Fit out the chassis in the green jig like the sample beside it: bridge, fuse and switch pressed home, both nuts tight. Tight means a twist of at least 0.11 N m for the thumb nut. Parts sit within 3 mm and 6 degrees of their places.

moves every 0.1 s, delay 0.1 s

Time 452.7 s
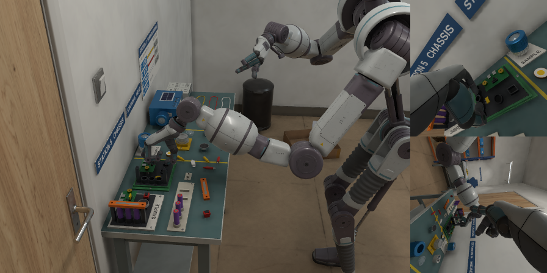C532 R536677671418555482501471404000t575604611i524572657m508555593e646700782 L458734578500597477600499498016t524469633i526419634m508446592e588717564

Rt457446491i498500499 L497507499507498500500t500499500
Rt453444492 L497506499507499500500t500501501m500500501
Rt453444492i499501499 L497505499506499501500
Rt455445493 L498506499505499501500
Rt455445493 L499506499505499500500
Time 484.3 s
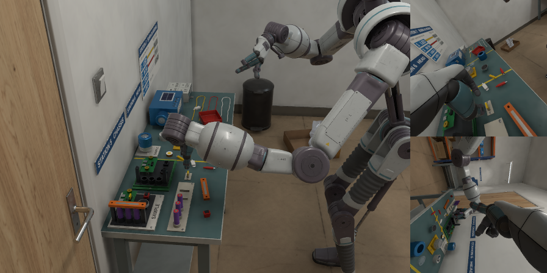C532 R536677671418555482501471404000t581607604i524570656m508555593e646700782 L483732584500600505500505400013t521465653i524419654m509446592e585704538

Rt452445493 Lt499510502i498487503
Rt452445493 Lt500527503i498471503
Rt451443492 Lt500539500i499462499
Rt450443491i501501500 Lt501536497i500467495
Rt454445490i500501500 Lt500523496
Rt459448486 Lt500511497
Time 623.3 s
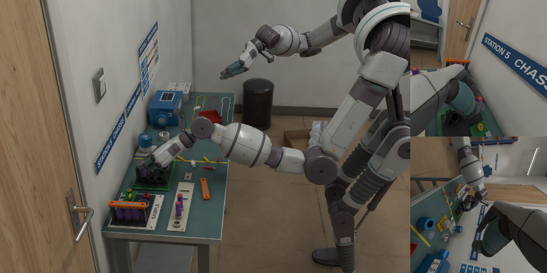C532 R521685675416554502491490401012t521535653i523581654m509554592e631691785 L445727572428562530533494594003t522459653i524426654m509444578e603727570

L501506499499500499500e501500496
L500507499
L500506500
L500504501
L501505500
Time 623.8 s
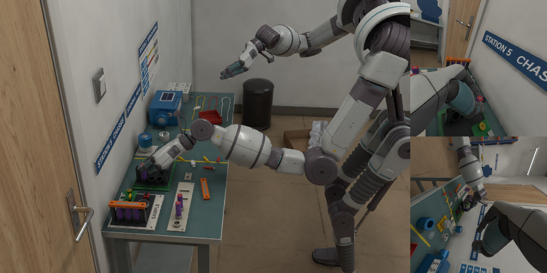C532 R521685675416554502491490401012t521535653i523581654m509554592e631691785 L445730572428563529533494594003t522459653i524426654m509444578e603727569

L500504500
hold
hold
hold
L501505500
L501509500
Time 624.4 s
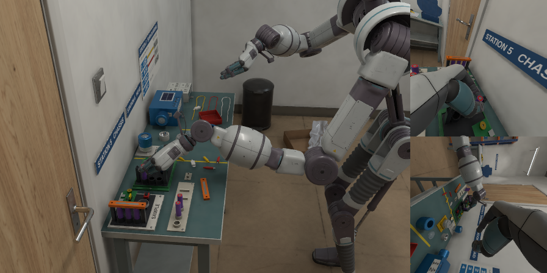C532 R521685675416554502491490401012t521535653i523581654m509554592e631691785 L445731572428563529533494594003t522459653i524426654m509444578e603727569

L500510500
L499506500t501489497i501509497
Lt500496499i500503499
Lt500501500i500499500
hold
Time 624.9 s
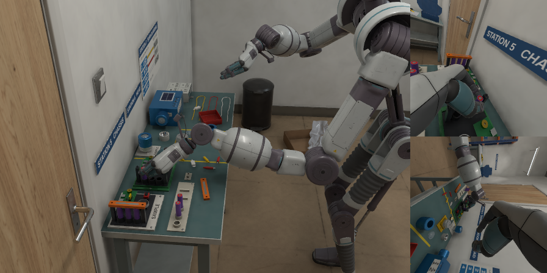C532 R521685675416554502491490401012t521535653i523581654m509554592e631691785 L445734572428563529533494594004t522459653i524425654m509444578e604728570

Lt500501500
L500501500t500501500i500499500
Lt500503500i500497500
Lt500506500i499494500m500502503
Lt500504500m500500505
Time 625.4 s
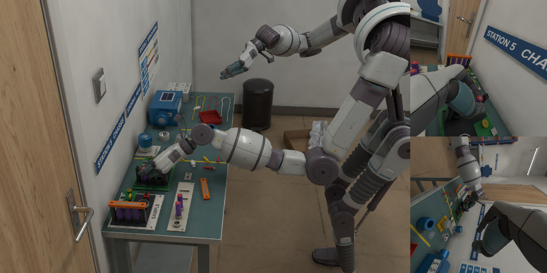C532 R521685675416554502491490401012t521535653i523581654m509554592e631691785 L445735572428563529533494594008t522462653i524423655m509444578e604728570

Li499498500m500499509
Lm500501509
Lm500501506
Lm500500503
Lm500500503
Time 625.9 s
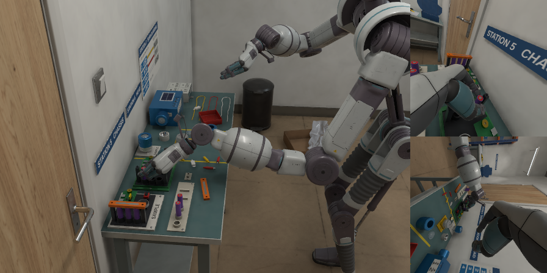C532 R521685675416554502491490401012t521535653i523581654m509554592e631691785 L445735572428563529533494594013t521466653i523419655m509446589e604728570

hold
hold
L500491500
L501482498500501500500t500502500i500498500
L508474488500504501500t500503500i500496500e504497478
L518474475499508500500
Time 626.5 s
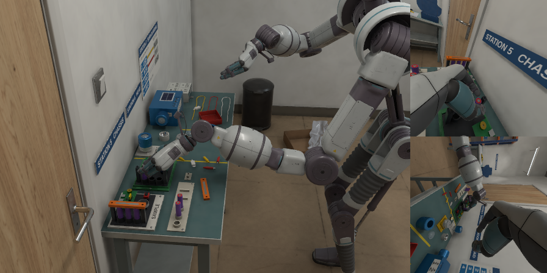C532 R521685675416554502491490401012t521535653i523581654m509554592e631691785 L445730571428563530534494594014t521467653i523418655m509446592e604728569

L527478461500511500500
L532483454500513501500
L535489451500513501500e538490433
L536491451500513501500e540485432
L537494451500512500500e542480433
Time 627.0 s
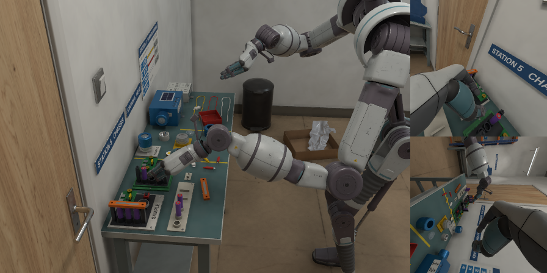C532 R521685675416554502491490401012t521535653i523581654m509554592e632691785 L460720552434563542551496586018t521469653i523415655m509446592e616725544

L537497451500512500500
L536498451500512500500
L536501451501513501500
L534505454501512501500
L530509458501511500500
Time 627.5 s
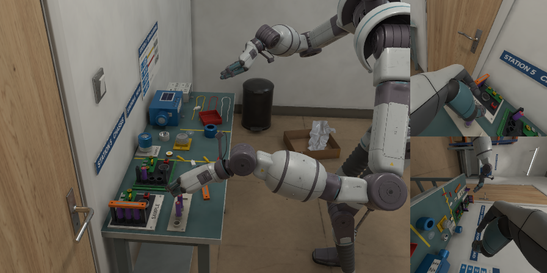C532 R521685675416554502491490401012t521535653i523581654m509554592e632691785 L477719532443563553566497575018t521469653i523415655m509446592e637713514

L521511470500509500500
L512513481500507500500
L505510492500504500500
hold
hold
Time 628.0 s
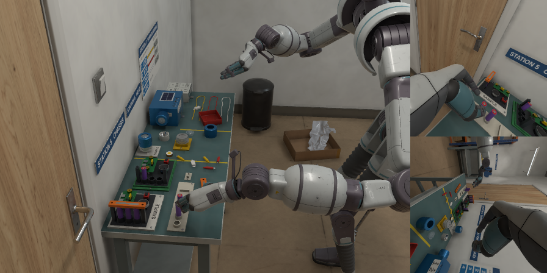C532 R521685675416554502491490401012t521535653i523581654m509554592e632691785 L486724519451562561576497565018t521469653i523415655m509446592e648699498

hold
L493512507
L486523512
L482527516e483514515
L482520514
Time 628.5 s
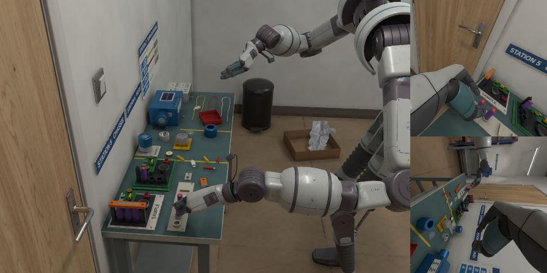C532 R521685675416554503491490401012t521535653i523581654m509554592e632691785 L484728521451562561576497564018t521469653i523415655m509446592e646702501

L489514509
L497510504
L501505500
L501503500
hold
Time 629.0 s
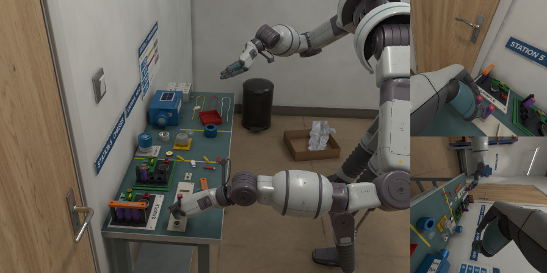C532 R521685675416554502491490401012t521535653i523581654m509554592e631691785 L479735525451562561576497565018t521469653i523415655m509446592e641705505

hold
Lt500497500
Lt500493500i500504500
hold
Lt500495500i500504500
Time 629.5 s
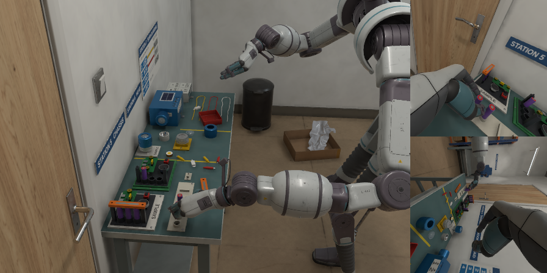C532 R521685675416554502491490401012t521535653i523581654m509554592e632691785 L479735525451562561576497565013t521464654i523417655m509446592e641705505

Lt500495500i500504500
Lt500495500i500504500
Lt500495500i501504500
Lt500495499i501504500
Lt500497499i500502499
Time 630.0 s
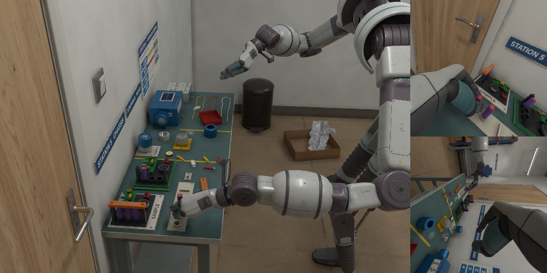C532 R521685675416554502491490401012t521535653i523581654m509554592e632691785 L479735525451562561576497565004t522458654i524422655m509446592e641705505

Lt501492497i501507497m500500497
Lt501488496i502513496m500501496
Lt501487496
Lm500500496
Lm500500496
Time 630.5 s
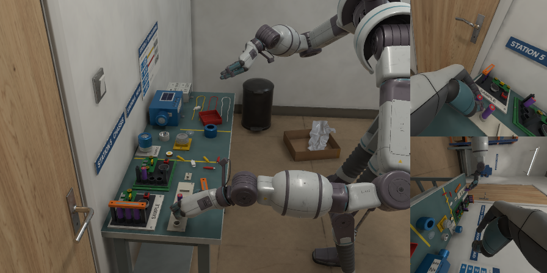C532 R521685675416554502491490401012t521535653i523581654m509554592e632691785 L479735525451562561576497565001t521456653i524423654m509447589e641705505

Lm500500496
Lm500500496
hold
Lt502488496m500500496
L500497500
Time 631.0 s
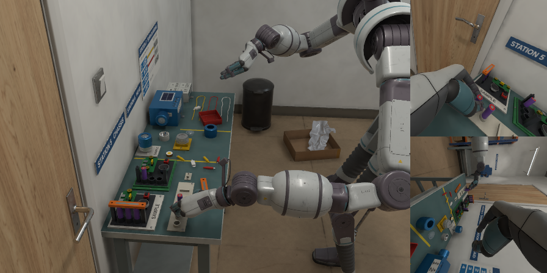C532 R521685675416554502491490401012t521535653i523581654m509554592e632691785 L479735525451562561576497565001t521456653i524423654m509446583e641705505

L500493500
L500489499m500498498
L500487500
L500482500
L499475502500499500500
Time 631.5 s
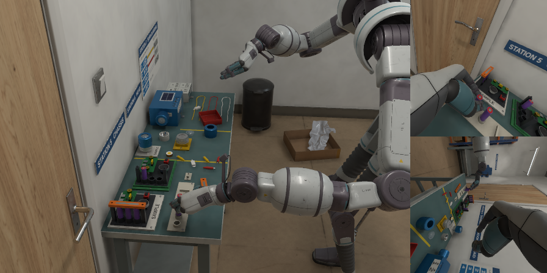C532 R521685675416554502491490401012t521535653i523581654m509554592e632691785 L479731525451562561576497565002t521456653i524423654m509444579e641705504

L496467507500498500500
L492461515500496500500
L487461525500495500500
L481467535500493500500
L476478543500492500500
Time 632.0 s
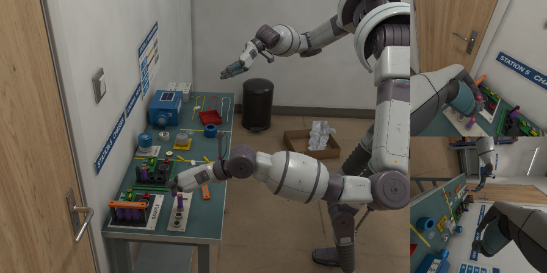C532 R521685675416554503491490401012t521535653i523581654m509554592e632691785 L476715530448562558573497569002t521456653i524423654m509444579e637706506

L474489548500491500500e464525543
L473498549499491500500e465524547
L474504549499491501500e468523552
L474510548500491501500e470522555
L475517547500491500500e474520556
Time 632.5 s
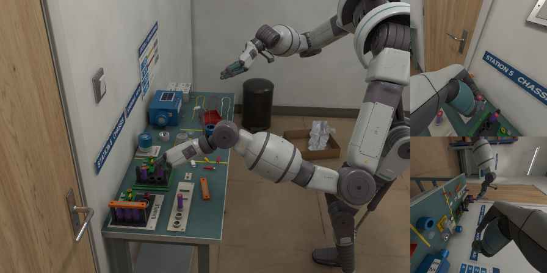C532 R521685675416554503491490401012t521535653i523581654m509554592e631691785 L463710552439562550562497579002t522456653i524423654m509444579e620718528

L478523543500492500500e479517553
L481525536500492500500e485514548
L487526524500494500500e493510536
L494524512499496500500e499507521
L499516503
